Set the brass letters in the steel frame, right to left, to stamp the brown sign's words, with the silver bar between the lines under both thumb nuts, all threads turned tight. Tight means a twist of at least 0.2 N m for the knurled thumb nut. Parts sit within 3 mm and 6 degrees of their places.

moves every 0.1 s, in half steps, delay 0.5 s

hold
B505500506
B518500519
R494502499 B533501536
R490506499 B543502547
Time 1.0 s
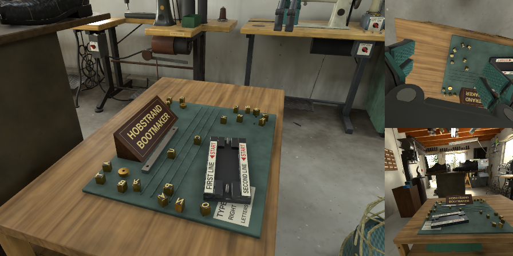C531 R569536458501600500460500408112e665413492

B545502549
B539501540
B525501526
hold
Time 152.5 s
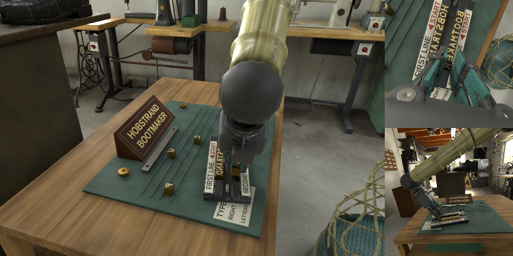C531 R524586363506587550599500489017e560482435

R501510502
R502516501
R504514499
R506508500
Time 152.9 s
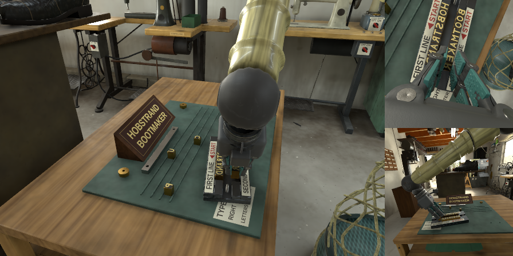C531 R524589364507586550599499489017e559483435

R504506499
R502506499
Re497508503
hold
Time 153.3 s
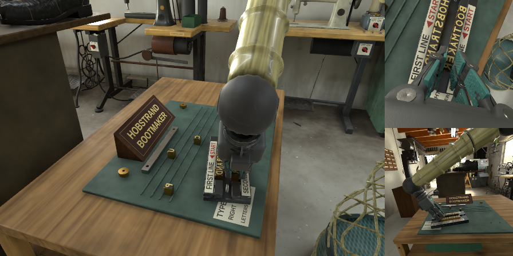C531 R524592364507586550599499488017e559485435

hold
hold
R500502500500500500510
R500500500500500500509
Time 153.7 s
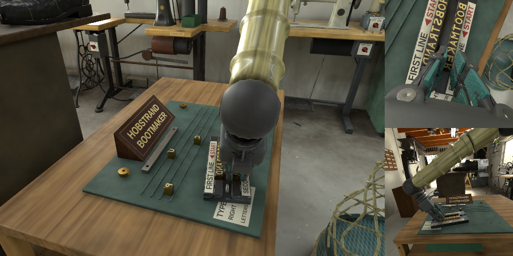C531 R525593364506586550599499489017e559486435

hold
hold
hold
hold
R500484500
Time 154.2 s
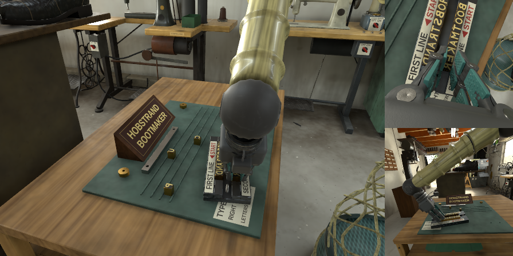C531 R525593364506586550599499489025e558486435

R496470501498500499510
R478474506494502500500
R455488513487504501500e495508534
R419496521477508502500e489524555
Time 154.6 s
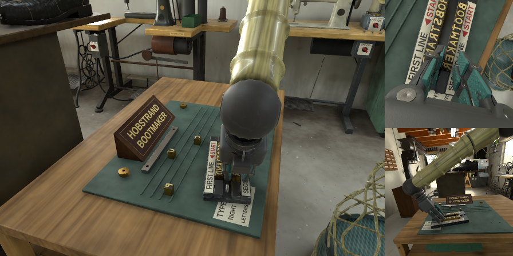C531 R525593364506586550599499489026e558486435

R389498528467510506500e488532567
R375496534465512507500e489536570
R373500534462512508500e490542566
R373504532462510510500e490550559
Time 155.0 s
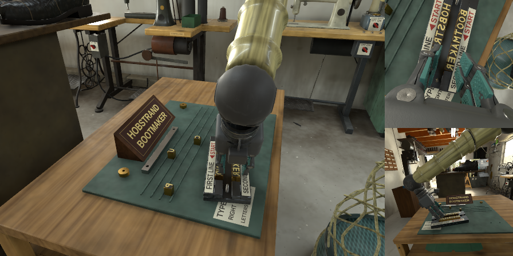C531 R521589365506588547599499488036e559483437

R379512531466510511500e491556547
R406522526473508509500e492552531
R438530516481506507500e494546521
R469522508e497526510
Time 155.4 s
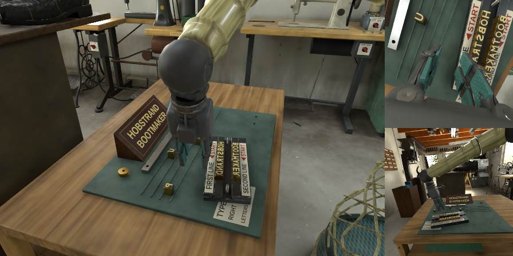C531 R495588372506597522598498479036e556492453

Re501506504
hold
hold
R496508499498500499490
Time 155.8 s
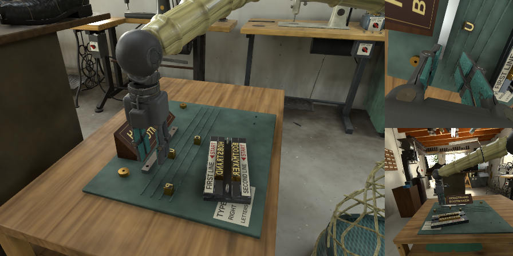C531 R476591377503600503596498474036e555501459

R494516500498502499500
R496520501
R500520500
R502520501
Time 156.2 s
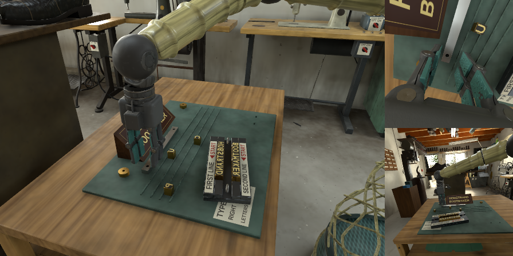C531 R473593377501600501596499473036e554504460

R500520500
R500514500
hold
hold
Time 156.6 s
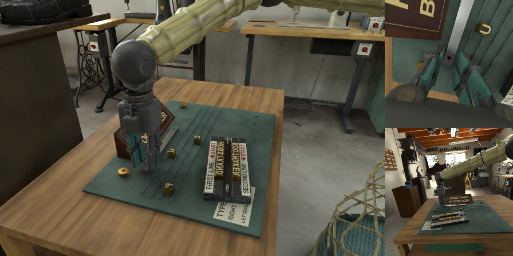C531 R472597378501600500596499472026e554506459

R500500500500500500474
hold
hold
hold
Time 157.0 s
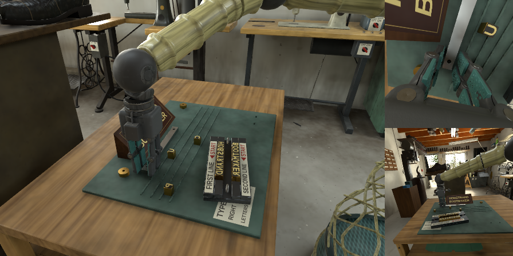C531 R472600377501600500596499472026e554508459

hold
hold
R500488500
R500476500
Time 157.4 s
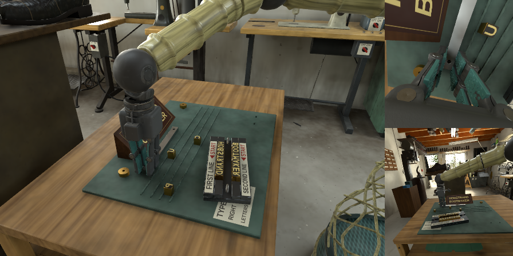C531 R472600378501600500596499472018e554508459

R499462502
R504456499e503478503
R519454491504498501500e504474507
R541460480502494499500
R574470464502492499500
R600482453502490499500e509458513
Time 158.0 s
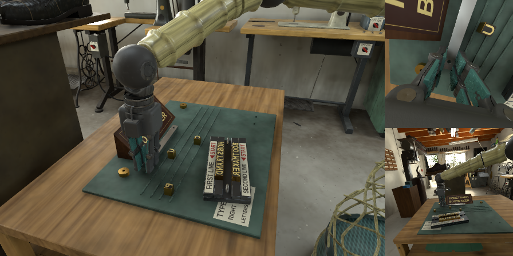C531 R472597378501600499596499472018e554506460

R614494446502488499500e508466508
R615498444502488499500e506472500
R614500446502488499500e506472493
R609500449502488499500e504476486
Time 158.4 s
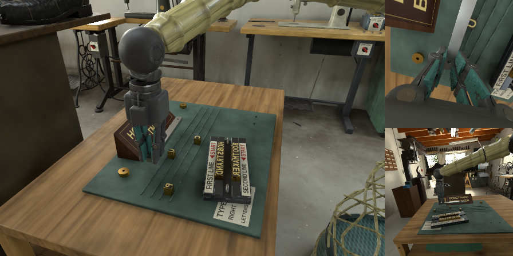C531 R481589373500600499597499475018e556499463

R588506460503490497500e502484484
R557510472503494497500
R527506485501496498500
hold
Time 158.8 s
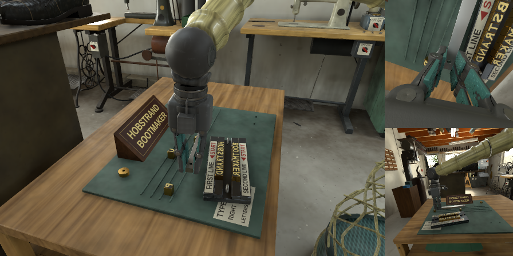C531 R505588362500600499599500484018e557492464

hold
hold
R502500499511500513500
R505504497516500525500
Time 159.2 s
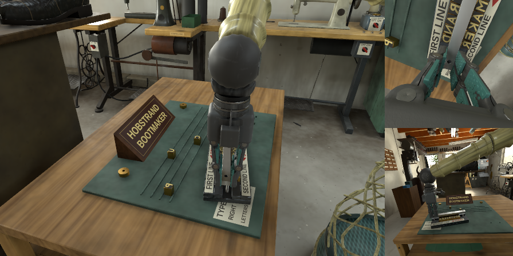C531 R519590355501600499599499489018e557490462

R507504498513500528500e510456465
R506506500506500522500
R506504502503502513500
R506500500503502503500
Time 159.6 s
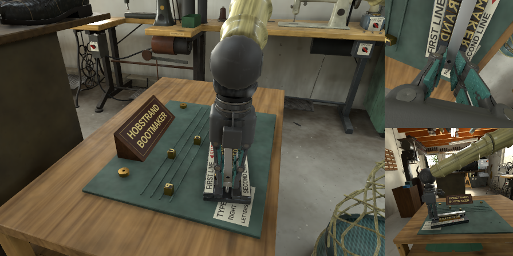C531 R519590356497600501599503489018e558488461

R502498499501500488500
R498500499500500477500
R495502503499500473500
R494502500499500475500
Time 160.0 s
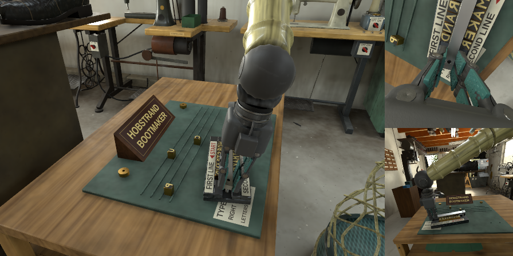C531 R520592355481598505597519489018e559481456

R494502500498500483500
R496504501
R500506500
R502508499
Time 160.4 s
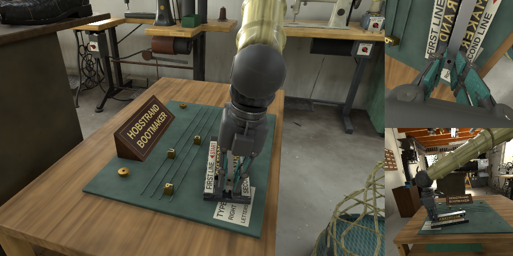C531 R520592355492600505599509489018e559484457

hold
hold
hold
R502498501
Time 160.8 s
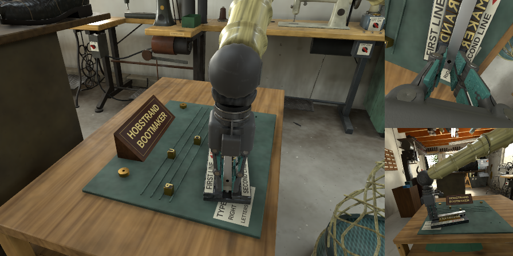C531 R519592355502600505599498489018e557489458

R502492501
R500486500e502498509
R500482500502500501500
R500486500
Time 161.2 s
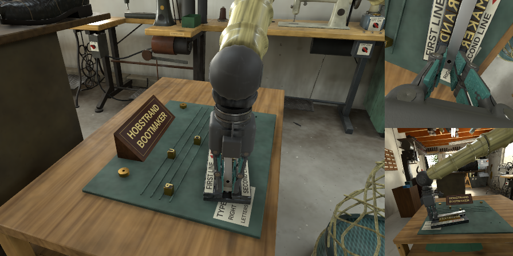C531 R519593355502600505599499489018e557489457

hold
hold
hold
R500500500499500487500
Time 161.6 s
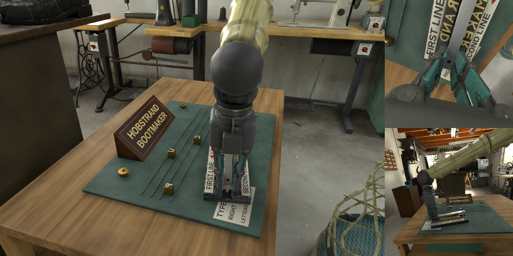C531 R519591355501600503599499489018e557489459

R498504499495502474500
R496508501493502471500
R496508501496500476500e492552508
R496502501499498487500e495532503
R496502501
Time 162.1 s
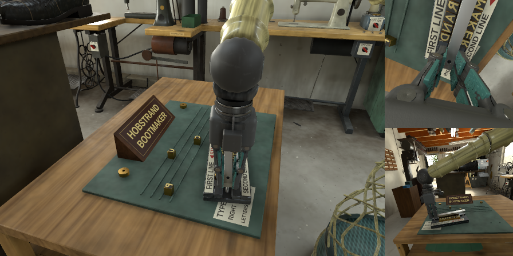C531 R519590355502600503599498489018e557490459

R498500499503500511500
R504500499504500522500
R506498500505500528500
R506500500505500526500
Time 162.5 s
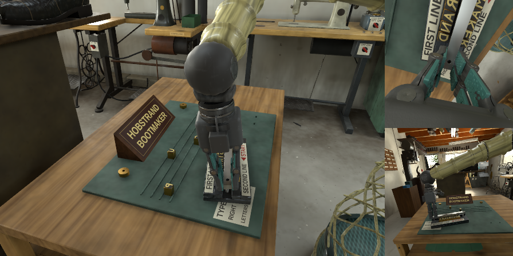C531 R518592355521598499597479489018e555500460

R506500500506500516500
R504502499
R501502498
R500502500
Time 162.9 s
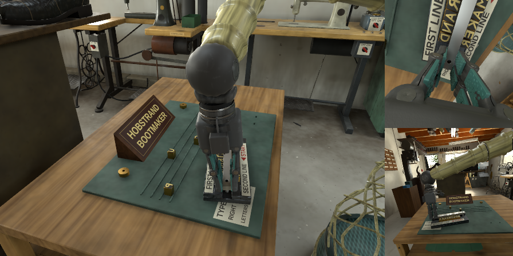C531 R518592355511599499599489489018e556494461

R500500500
hold
hold
hold
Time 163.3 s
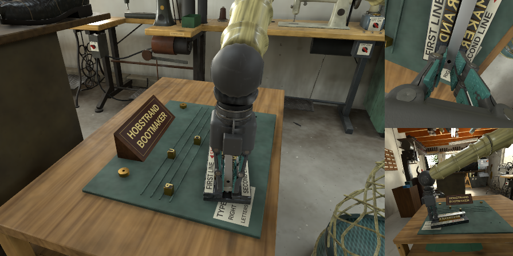C531 R519593355501600501599499489018e557490460

R502502499
R502506499
R500506500
R498504499
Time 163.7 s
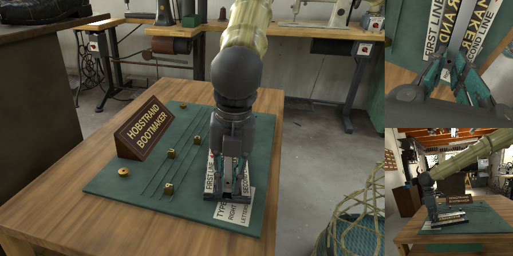C531 R519594355501600501599499489018e557490460

R500504500
R502506501502500501500e499508504
R502502501500500500500e499510510
R500498500498500499500e501502511
hold
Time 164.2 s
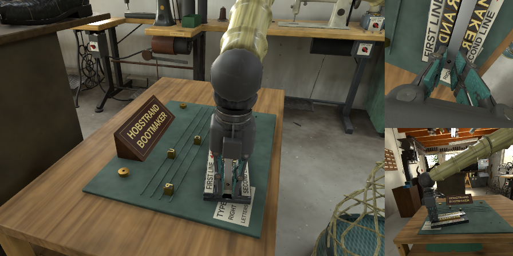C531 R519595355501600501599499489018e557491459

R500498500
R500498500502500501500
hold
hold
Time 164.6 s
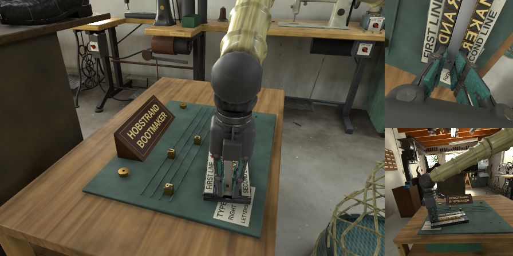C531 R519596355501600500599499489018e557492461

R502500501500500500510
R502500501500500500509
hold
R501498498
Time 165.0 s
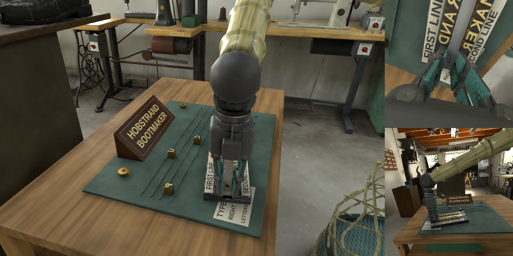C531 R519596355501600499599499489018e557492461

hold
hold
hold
R500490500
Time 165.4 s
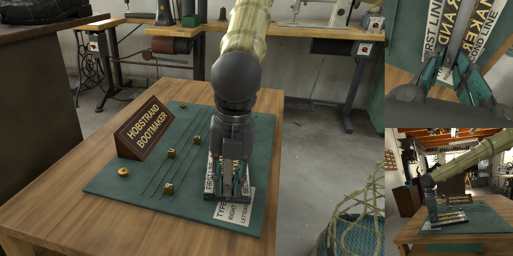C531 R519596356501600498599499489027e557492461

R500480500
R500472500
R498470501500498500513
R482472505500490500500
R462476510500480500500e498510508
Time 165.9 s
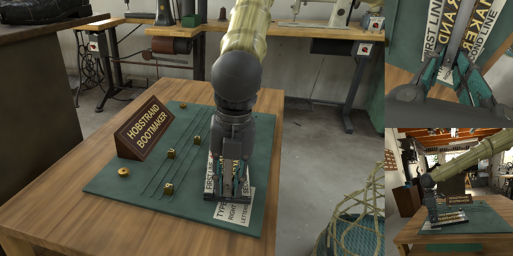C531 R519596355501600499599499489027e557492461

R430486520500462500500e493530509
R401492527500444500500e490542499
R384496530502436501500e489548489
R379500533502432501500e487550478
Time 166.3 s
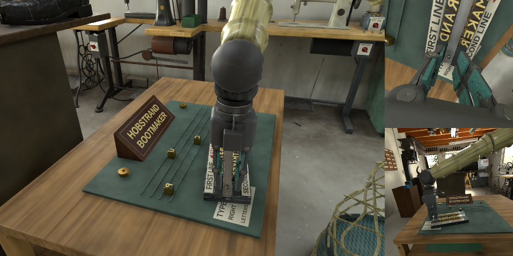C531 R519590355501600499599499489029e558489462

R378502535500430500500e488550470
R378502535499432502500e488548459
R381508532501434504500e491550450
R388516530501438504500e492554440
